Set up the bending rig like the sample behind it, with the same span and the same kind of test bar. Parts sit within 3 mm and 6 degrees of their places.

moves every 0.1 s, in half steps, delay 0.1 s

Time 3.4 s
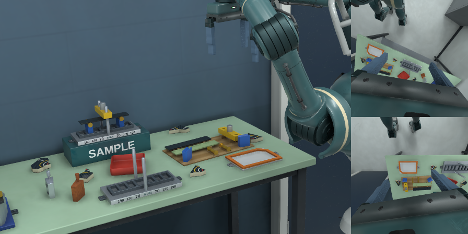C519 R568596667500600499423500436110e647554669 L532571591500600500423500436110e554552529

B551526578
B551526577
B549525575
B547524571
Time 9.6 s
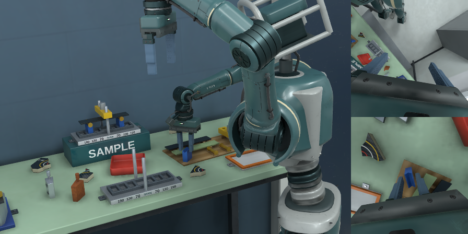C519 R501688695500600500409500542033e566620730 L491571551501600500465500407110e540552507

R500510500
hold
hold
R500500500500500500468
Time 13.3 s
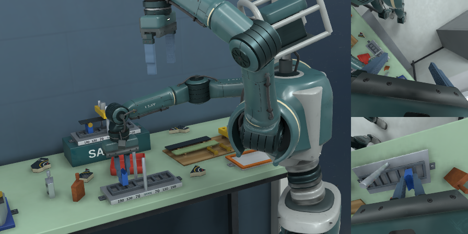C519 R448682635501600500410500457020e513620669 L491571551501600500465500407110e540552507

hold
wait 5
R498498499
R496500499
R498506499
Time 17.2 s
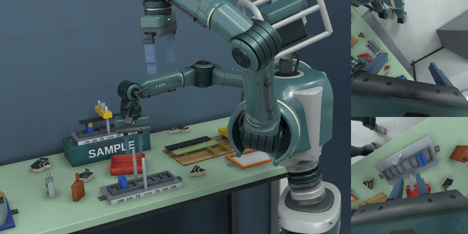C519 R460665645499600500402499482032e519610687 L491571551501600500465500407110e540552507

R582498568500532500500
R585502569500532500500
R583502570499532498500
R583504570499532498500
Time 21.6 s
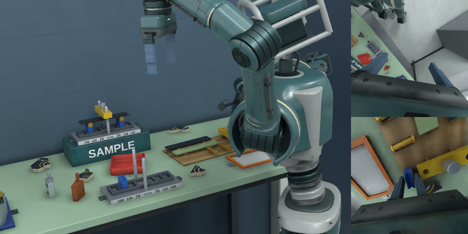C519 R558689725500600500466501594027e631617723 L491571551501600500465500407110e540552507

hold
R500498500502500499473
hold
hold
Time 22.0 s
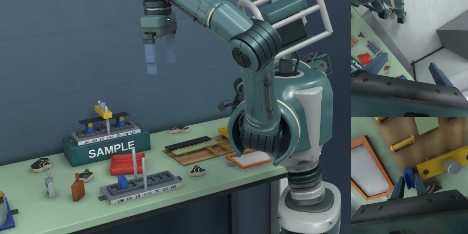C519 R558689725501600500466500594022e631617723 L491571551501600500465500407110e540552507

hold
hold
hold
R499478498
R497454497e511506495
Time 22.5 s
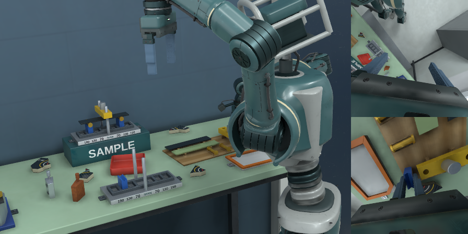C519 R558688725501600500466500594020e631617723 L491571551501600500465500407110e540552507

R491426492498494501500e503512497
R486410487498486501500
R477410480500476500500
R471424471500468500500
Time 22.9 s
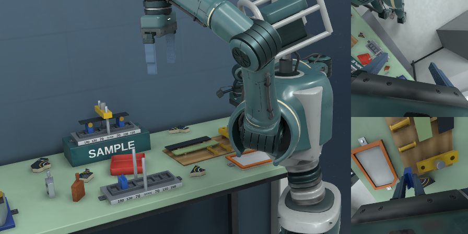C519 R555671722500600500457500590020e630618723 L491571551501600500464500407110e540552507

R460436464500462500500
R452446458500462500500
R443458448500462500500
R435468442500462500500
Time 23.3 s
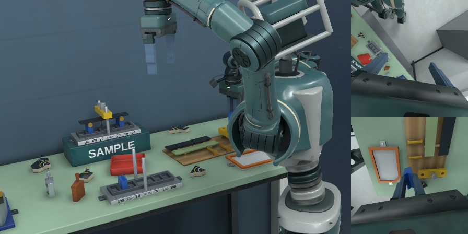C519 R547660715500600500436500577020e621617728 L491571551501600500465500407110e540552507

R427480434500464500500
R423490429498464501500
R420496427498464501500e386474510
R420496425500464500500
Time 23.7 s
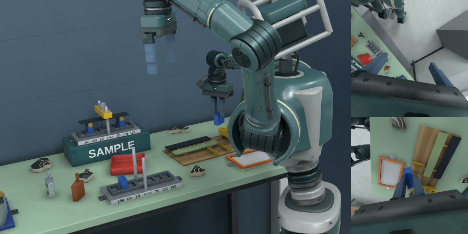C519 R529656698501600499415501553020e593611734 L491571551501600500465500407110e540552507

R420496425501466502500
R420498425499466502500
R418498426498464501500
R420500427500466500500
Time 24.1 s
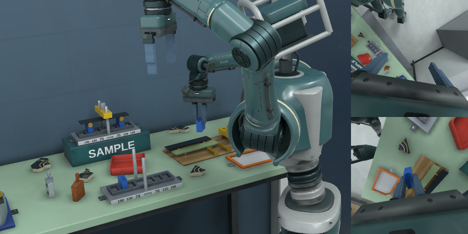C519 R511656682501600499404501528020e567607731 L491571551501600500465500407110e540552507

R420498425501466502500e398490457
R420500425499466502500e404490449
R420506427498464501500e411496445
R426516432500464500500e421504444
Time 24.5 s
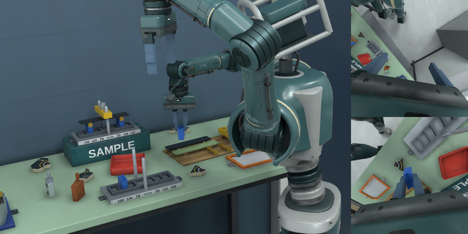C519 R493657665501600499400501502020e545606720 L491571551501600500465500407110e540552507

R433528440501464502500e432510445
R441536448501462502500
R452548458498462501500
R461560466498464501500
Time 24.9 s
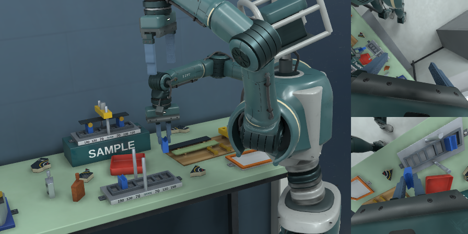C519 R482663654501600499403500477020e534608710 L491571551501600500464500407110e540551507

R472570477501470502500
R482572487501476502500
R490558495500486500500
R496538501
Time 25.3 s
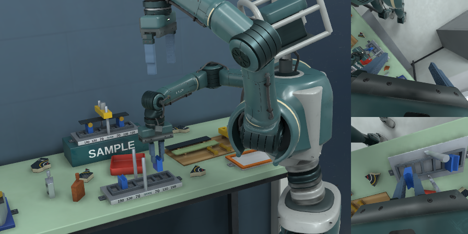C519 R476679649501600499410500457020e528616704 L491571551501600500465500407110e540552507

R498518501
hold
hold
R502498501
hold
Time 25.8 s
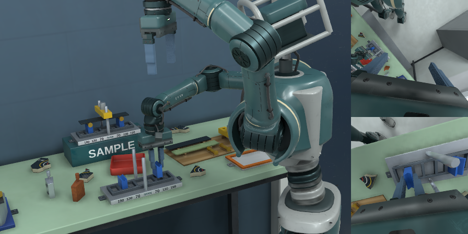C519 R476682649501600499410500457020e528619703 L491571551501600500465500407110e540552507

hold
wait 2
R500498500504500501500
R501502502506500500500
R502506499
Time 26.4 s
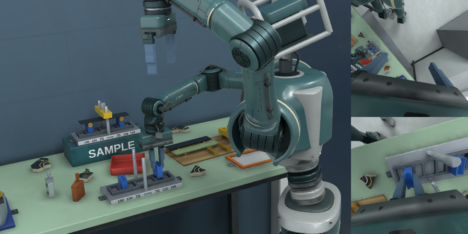C519 R476682650500600501410500457020e527618703 L491571551501600500465500407110e540552507

R502508499
R500508500
R500508500
R500508500
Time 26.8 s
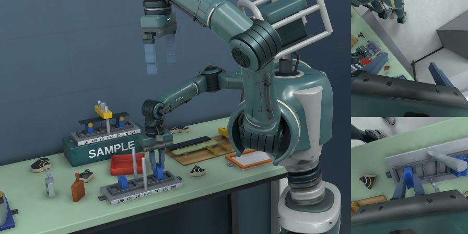C519 R476685650501600501410501457020e527619703 L491571551501600500465500407110e540552507

R500510500
R500510500
R502508499
R502508499
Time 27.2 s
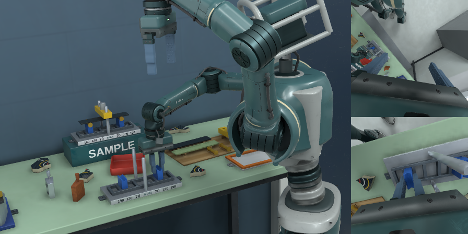C519 R476687650501600501410501457020e527620702 L491571551501600500465500407110e540552507

R500506500
hold
R500498500
hold
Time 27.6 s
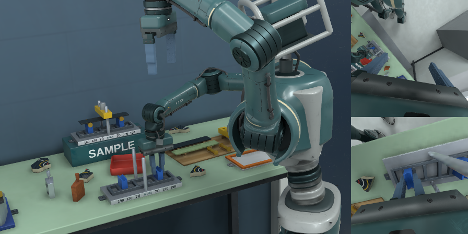C519 R476687650500600501410501457020e527621702 L491571551501600500465500407110e540551507

hold
hold
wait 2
R500500500500500500512
hold
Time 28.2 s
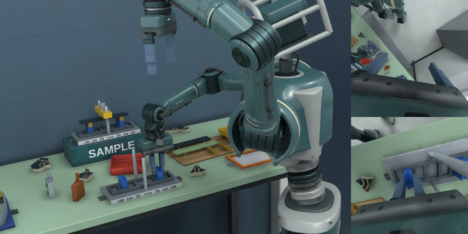C519 R476687650501600501410501457020e527621702 L491571551501600500465500407110e540552507

hold
hold
R502498501
R502482501
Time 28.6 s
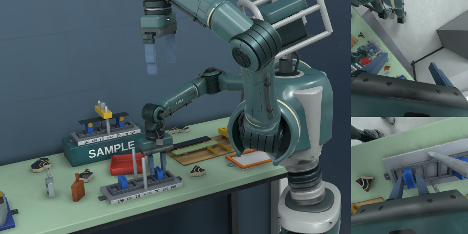C519 R476687650501600501410501457032e527621702 L491571551501600500465500407110e540552507

R503460503500500500496
R513436515
R526420532
R542424552500498500500
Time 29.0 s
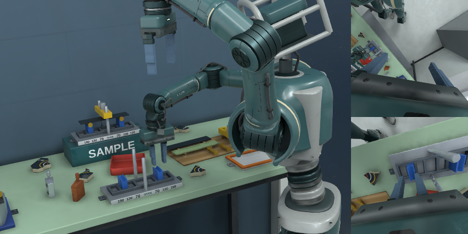C519 R478677652500600501410501457028e529617704 L491571551501600500465500407110e540552507

R553442566
R562462576498498501500
R568476582498498499500
R568488584499496498500
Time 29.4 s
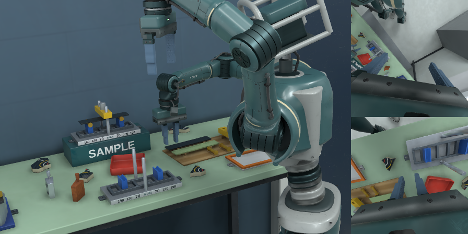C519 R490665667500600501411500455028e542611717 L491571551501600500465500407110e540552507

R566496583
R568500584
R569502586e604504541
R569506586500498500500e605502530
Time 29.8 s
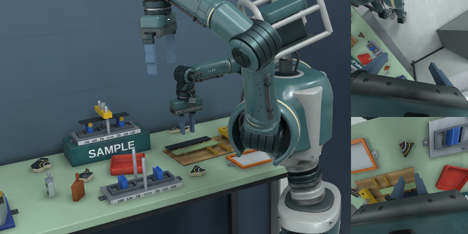C519 R507664688500600500411500454028e568612731 L491571551501600500464500407110e540551507

R568510584
R566520583499498498500
R563532580499496498500
R552546564
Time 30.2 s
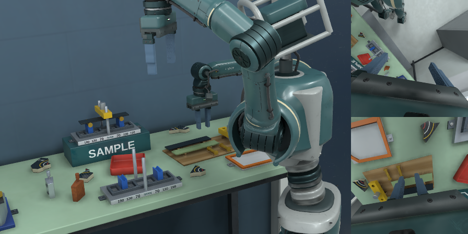C519 R520668703500600500412500452028e586613734 L491571551501600500465500407110e540552507

R539556547
R522552527
R507538510
R501520504
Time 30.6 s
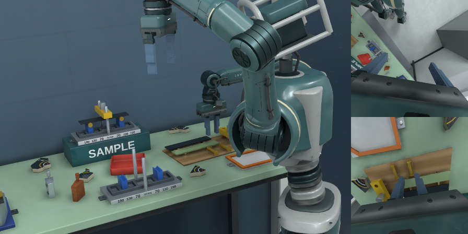C519 R527678712500600500413500451028e598616734 L491571551501600500465500407110e540552507

hold
R500500500
hold
R499500498500498500500
hold
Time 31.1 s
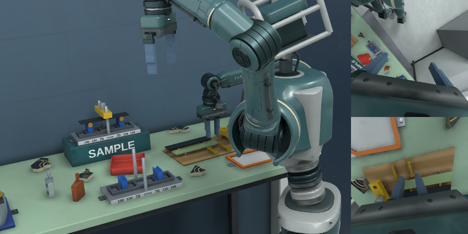C519 R527680712500600500413500451028e598617734 L491571551501600500464500407110e540552507

R500500500
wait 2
R498514499
R497534497
R497554497
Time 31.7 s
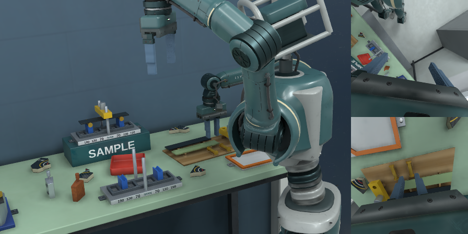C519 R527681712500600500413500451028e598617734 L491571551501600500465500407110e540552507

R498566499
R498554501
R500534500
R500516500
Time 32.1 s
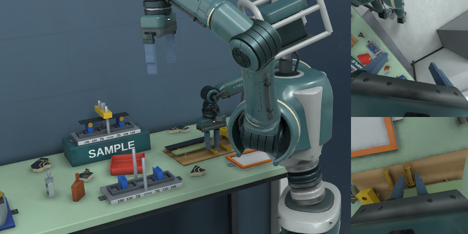C519 R526694712500600500413500451028e595620734 L491571551501600500465500407110e540552507

R500506500
hold
hold
R500500500500500500472
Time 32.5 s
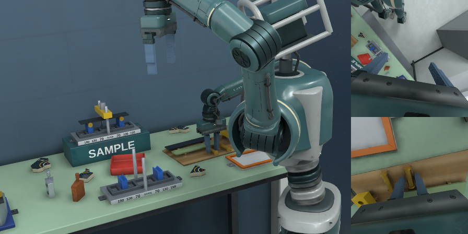C519 R526695712500600500413500451028e595620734 L491571551501600500465500407110e540552507

hold
hold
hold
hold
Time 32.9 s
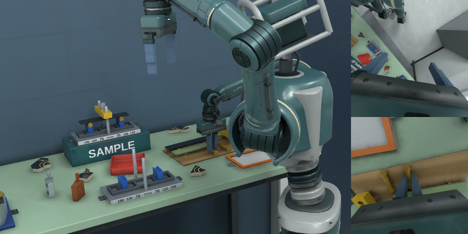C519 R526695712500600500413500451011e595620734 L491571551501600500465500407110e540552507

hold
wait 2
R500478500
R499452498
R496424495
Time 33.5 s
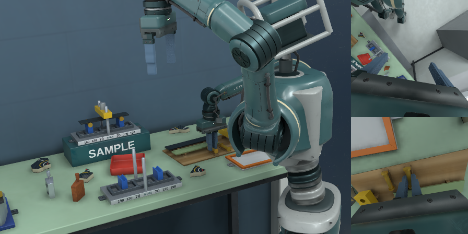C519 R526692712500600500413500451011e596620734 L491571551501600500465500407110e540552507

R493406492e499476502
R482398482500502500500e484476501
R471402471e465476500
R456416457499502498500
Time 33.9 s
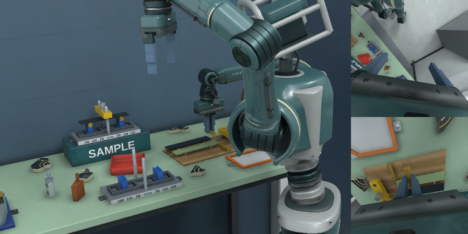C519 R523672709499600500413500451011e595615734 L491571551501600500465500407110e540551507

R443430448
R433450436
R425468430498502501500
R422484427
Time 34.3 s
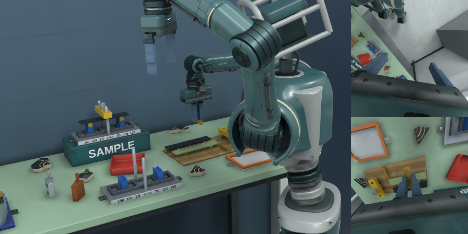C519 R508658695501600500412500453011e573610732 L491571551501600500465500407110e540551507

R422492427500502500500e401484466
R422498427501502502500e405484459
R420500425e407490452
R422500425498502501500e408494443
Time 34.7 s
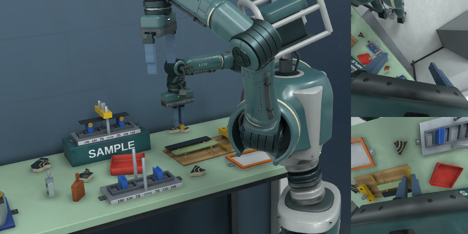C519 R491657679501600500411500454011e551607724 L491571551501600500465500407110e540551507

R422500425
R422500427
R422500427501502502500
R422502425
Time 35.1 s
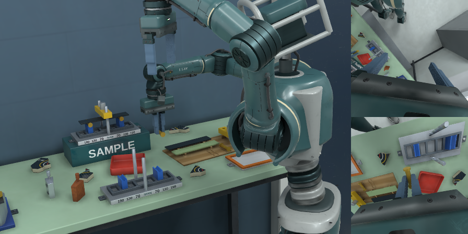C519 R474657662501600499411501455011e533606709 L491571551501600500464500407110e540551507

R420504425
R423512429
R425524430501502502500
R430542437
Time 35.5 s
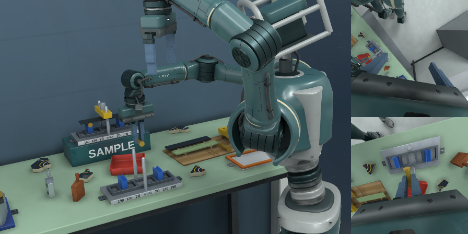C519 R459659648501600499410501456011e522607693 L491571551501600500465500407110e540551507

R438560445498502501500
R455572461
R471574479
R485562492501500502500
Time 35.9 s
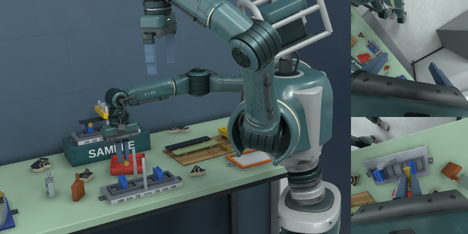C519 R448672637501600498410501457011e514614674 L491571551501600500465500407110e540551507

R493542498
R498520501
hold
hold
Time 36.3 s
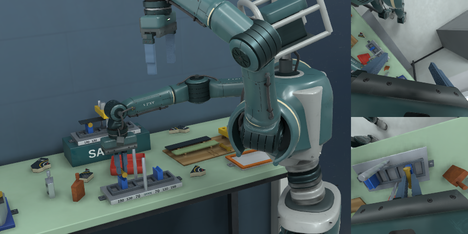C519 R446680636501600498410500457011e514619670 L491571551501600500465500407110e540551507

R501500502
hold
R500500500
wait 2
R500502500
R498504499
R496506499
